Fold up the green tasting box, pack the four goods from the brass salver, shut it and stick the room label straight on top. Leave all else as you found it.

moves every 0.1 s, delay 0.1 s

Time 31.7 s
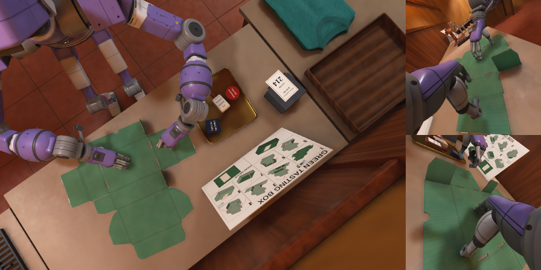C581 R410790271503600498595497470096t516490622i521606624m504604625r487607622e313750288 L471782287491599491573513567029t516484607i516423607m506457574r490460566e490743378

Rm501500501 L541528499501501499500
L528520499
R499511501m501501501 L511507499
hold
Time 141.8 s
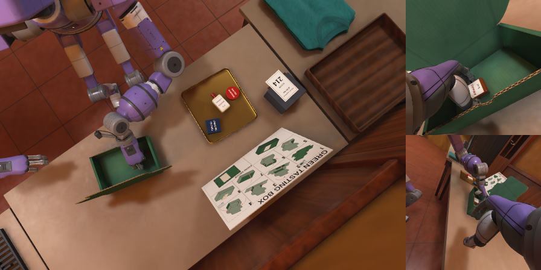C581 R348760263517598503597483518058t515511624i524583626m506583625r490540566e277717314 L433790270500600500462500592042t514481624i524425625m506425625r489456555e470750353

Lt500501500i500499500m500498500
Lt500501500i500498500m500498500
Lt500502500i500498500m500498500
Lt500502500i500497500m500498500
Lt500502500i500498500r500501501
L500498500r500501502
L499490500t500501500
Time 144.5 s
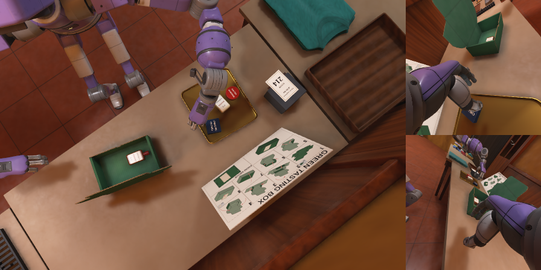C581 R348760263517598503597483518058t515511624i524583626m506583625r490540566e277717314 L500769310504600505550494586051t515486624i524421625m506421625r490460566e502724399

L543509525502518499500
L544509525502518499500
L543509524501517499500
L525505514501510499500
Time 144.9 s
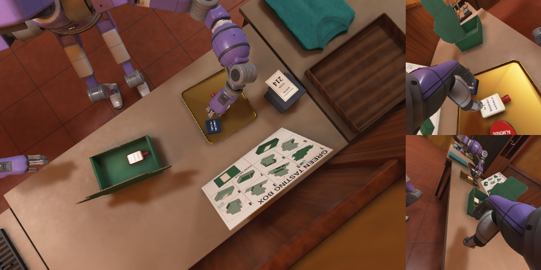C581 R348760263517598503597483518058t515511624i524583626m506583625r490540566e277717314 L519773321506600506571492570051t515486624i524421625m506421625r490460566e502724398

L508502504501504499500
L501500500
hold
L500502500t500502500i500498500m500497500
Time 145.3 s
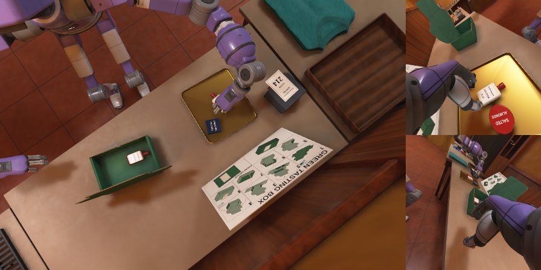C581 R348760263517598503597483518058t515511624i524583626m506583625r490540566e277717314 L523774323506600506575491565051t515486624i524421625m506421625r490460566e502724395

L499513499e500501499
L499525499m500498500
L500526499
L500523500
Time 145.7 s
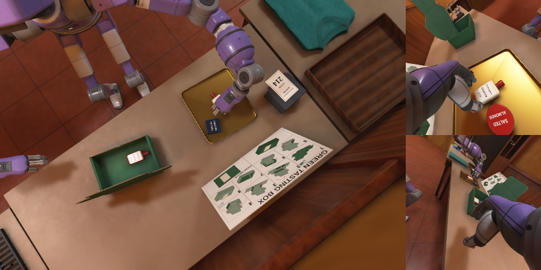C581 R348760263517598503597483518058t515511624i524583626m506583625r490540566e277717314 L523781323507600506575491565054t515488624i524419625m506418625r490460566e502725394

L500520500
L500518500
L500510500
hold
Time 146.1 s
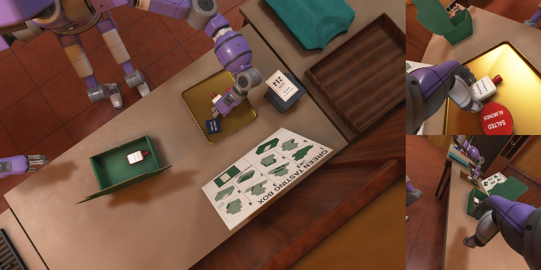C581 R348760263517598503597483518058t515511624i524583626m506583625r490540566e277717314 L523789323507600506575491565055t515488624i524419625m506418625r490460566e501729393

hold
L500501500t500497500i500503500m500503500
Lt500491500i500509500m500508500
L501502501t500496500i500505500m500505500
Lt500495500i499501500m500501500
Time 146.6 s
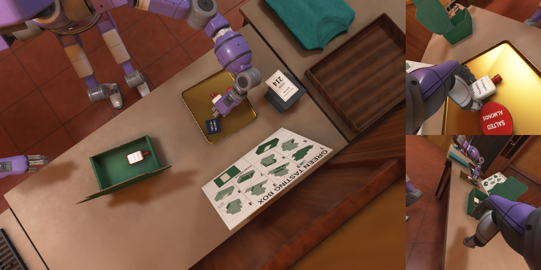C581 R348760263517598503597483518058t515511624i524583626m506583625r490540566e277717314 L523789323507600506575491565045t515483625i524424625m506423625r490460566e500729393

L501501501t501491498i499503499m500502499r500500497
L501500501t501484497i499506499m500505498
L501491500t501486497i499507499m500506498r500500497
L500480500t501485497i499511499m500509498r500500497
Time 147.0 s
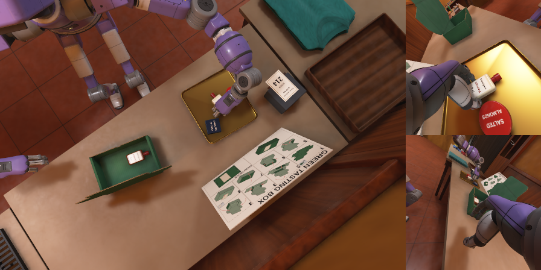C581 R348760263517598503597483518058t515511624i524583626m506583625r490540566e277717314 L524789324506600506575491565042t515480624i524423625m506423625r490460563e500729393

L496467498500499500500
L489460495500496500500r500500497
L475466487500491500500t501484497i499509498r500499497
L461479481500487500500e502491513
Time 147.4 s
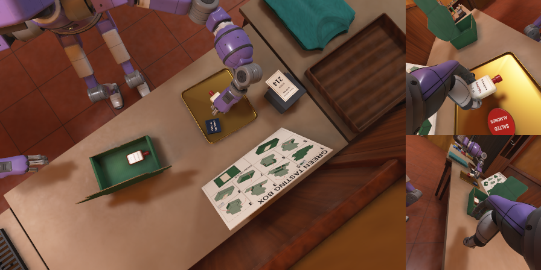C581 R348760263517599503597483518058t515511624i524583626m506583625r490540566e277717314 L520775322507600506572491569041t515481624i524425626m506424625r490459559e502725396

L454488477500484501500e501494509
L453490476500484501500r500499498
L452491474500484501500
L453491473499484500500
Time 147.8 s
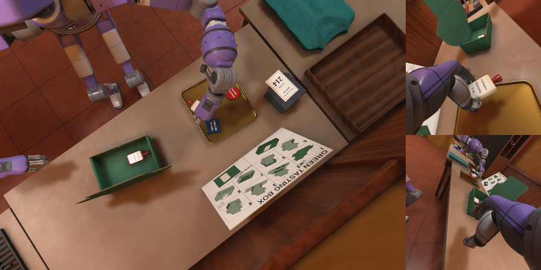C581 R348760263517599503597483518058t515511624i524583626m506583625r490540566e277717314 L501769312505600508555490583041t515481624i523425625m506424625r490458557e503722399

L453491473499484500500
L453492472500484501500
L455492472500485501500
L453493472500484501500
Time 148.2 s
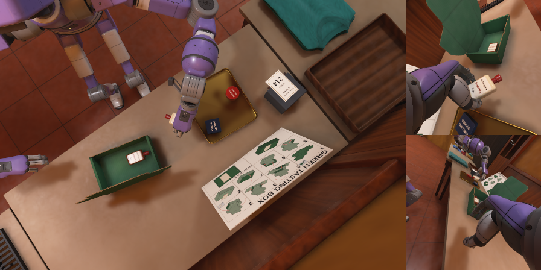C581 R348760263517599503597483518058t515511624i524583626m506583625r490540566e277717314 L480766300504600509534491594041t515481624i523425625m506424625r490458556e501726392

L452493474500484501500
L451493475500483500500
L452494475499482500500e482509457
L451495475499482500500
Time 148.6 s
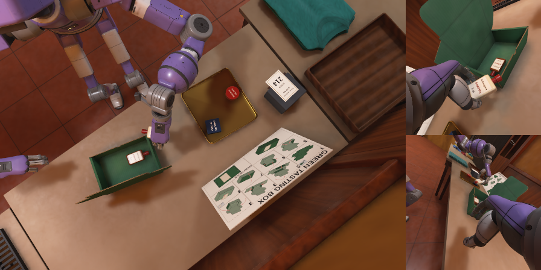C581 R348760263517599503597483518058t515511624i524583626m506583625r490540566e277717314 L460763289501600509511491599041t515481624i523425625m506424625r490458556e496732376

L452497475500483500500
L452499473500483500500
L454502471500483500500
L456504470500484500500
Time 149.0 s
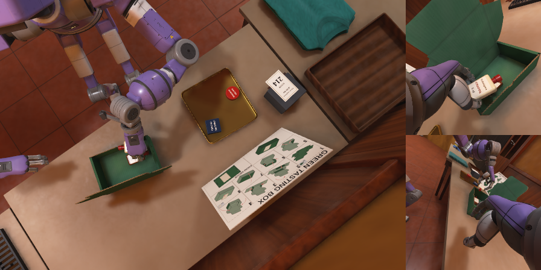C581 R348760263517599503597483518058t515511624i524583626m506583625r490540566e277717314 L439762278499600509485491598041t515481624i523425625m506424625r490458556e484736355

L457505469499485500500e458499460
L460506470499486500500
L475504481500491500500
Lt500484497i500509499r499499499
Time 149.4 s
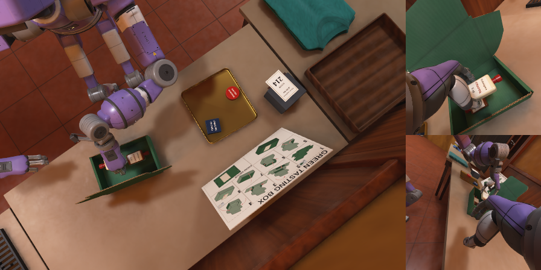C581 R348760263517599503597483518058t515511624i524583626m506583625r490540566e277717314 L421765265497600509464491593041t515481624i523425625m506424625r490458556e465736338

hold
hold
hold
hold
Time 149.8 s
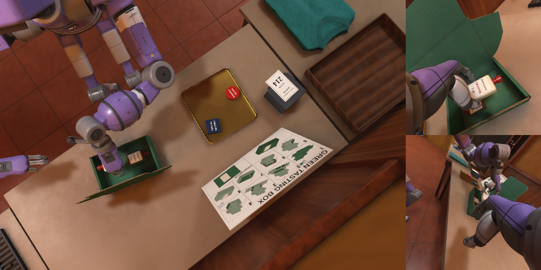C581 R348760263517599503597483518058t515511624i524583626m506583625r490540566e277717314 L421765265497600509463491592041t514481624i524425625m507424625r489457555e463736336

L499516502499498501500
L498531504499495500500
L498537505500495500500
L498535503500496500500
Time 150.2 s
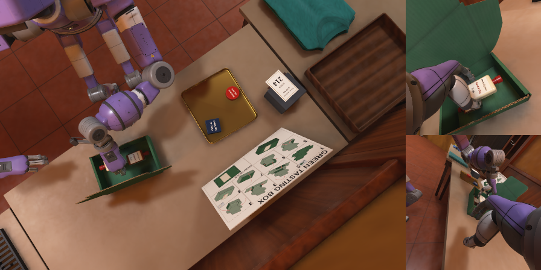C581 R348760263517599503597483518058t515511624i524583626m506583625r490540566e277717314 L420773266497600508459492591041t514481624i524425625m507424625r489457555e462740338

L499532502e497511507
L500528501e499508506
L501522501
L501516500
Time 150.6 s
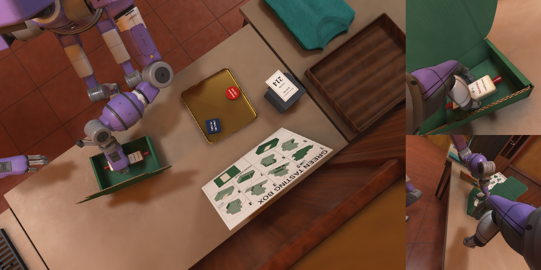C581 R348760263517599503597483518058t515511624i524583626m506583625r490540566e277717314 L420787267496600508456491590041t514481624i524425625m507424625r489457555e461745341

L500507500
Lt503484497
hold
hold
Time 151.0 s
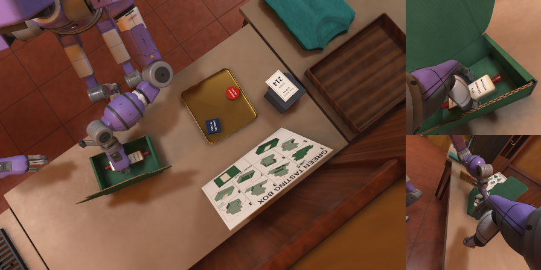C581 R348760263517598503597483518058t515511624i524583626m506583625r490540566e277717314 L420789266496600507456492590042t514481624i524425625m507424625r489457555e460747342

Lt501492499i500504499m499504499
Lt499500500i500501500m500499500
Lt499501500i500499500
Lt499501500i500498500m500498500
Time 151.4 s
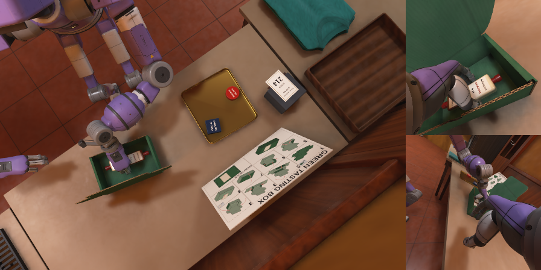C581 R348760263517598503597483518058t515511624i524583626m506583625r490540566e277717314 L420789267496600507457492590044t514483624i524425625m506423625r489457555e460747343

Lt500501500i500497500m500498500
Lt500502500i500496500m500497500
Lm500499500
Li500496501m500499500
L500496499
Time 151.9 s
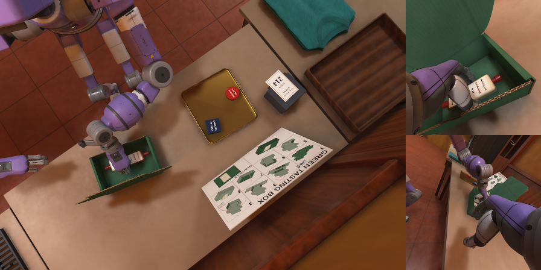C581 R348760263517598503597483518058t515511624i524583626m506583625r490540566e277717314 L420789267496600508457492590048t514485624i524422625m506421625r489457555e460747343

L500486500
L501471499t500501500i500499500m500501500r500501502
L502457497t501501500i500501499r500501505
L506452499500502500500
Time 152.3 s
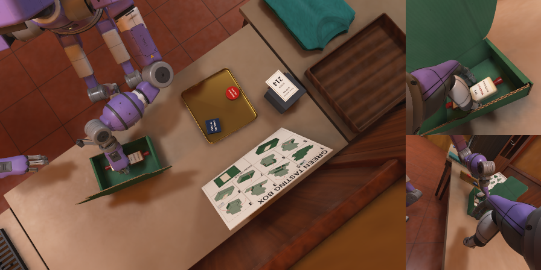C581 R348760263517598503597483518058t515511624i524583626m506583625r490540566e277717314 L420783266496600508457492590050t514485624i524419626m506421625r489457556e461745341

L512455505500506500500m500500501r501501505e517479497
L520468512499511499500r501501505
L526484518499515499500r500501505
L529493521499517499500r500501503
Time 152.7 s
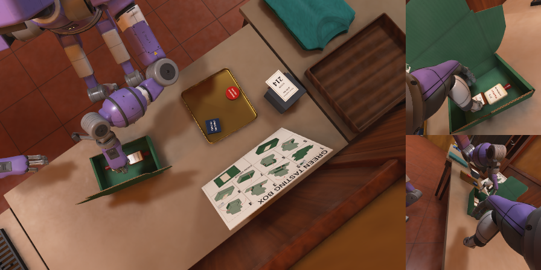C581 R348760263517598503597483518058t515511624i524583626m506583625r490540566e277717314 L425765268498600507465493593050t515486624i524421625m506421626r490459563e468737341

L530496522499518499500
L530497521499518499500
L530498519498518499500
L532498518498518499500e529490536
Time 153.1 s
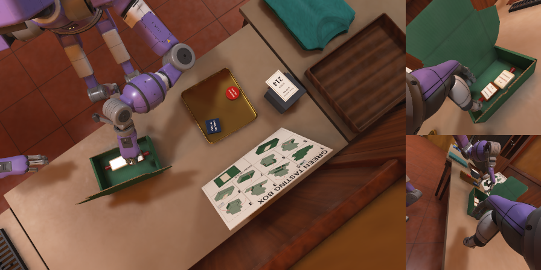C581 R348760263517598503597483518058t515511624i524583626m506583625r490540566e277717314 L438763277501600505490495599050t515486624i524421625m506421626r490460566e482736354

L533498517499518499500
L534498514499518499500
L534499513498518499500
L535500512498518499500
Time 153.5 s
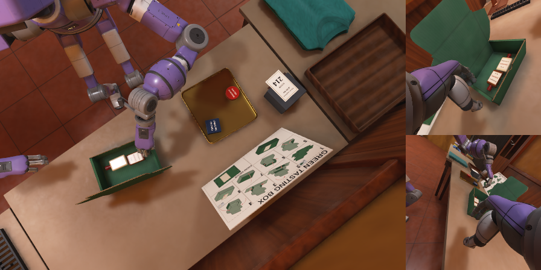C581 R348760263517598503597483518058t515511624i524583626m506583625r490540566e277717314 L452762284504600502517498599050t515486624i524421625m506421626r490460566e493732369

L533501511499518499500
L532502510499518498500
L530503510498517498500
L529505509498518499500
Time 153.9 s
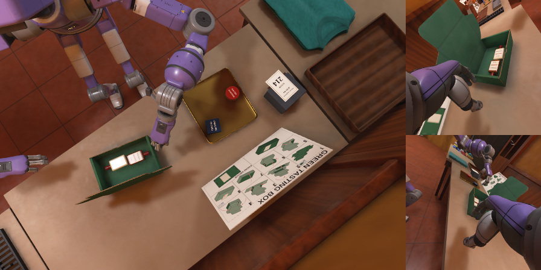C581 R348760263517598503597483518058t515511624i524583626m506583625r490540566e277717314 L466762289506600498543500590050t515486624i524421625m506421626r490460566e499728380

L528506509499518499500
L527506508499518498500
L527507508498518498500
L527509508498518499500
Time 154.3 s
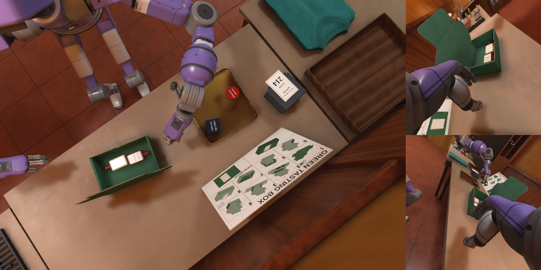C581 R348760263517598503597483518058t515511624i524583626m506583625r490540566e277717314 L478764293506600494565501576050t515486624i524421625m506421626r490460566e500727385

L528509508498518499500
L529508508498518498500
L531508509498519498500
L533509510499518498500
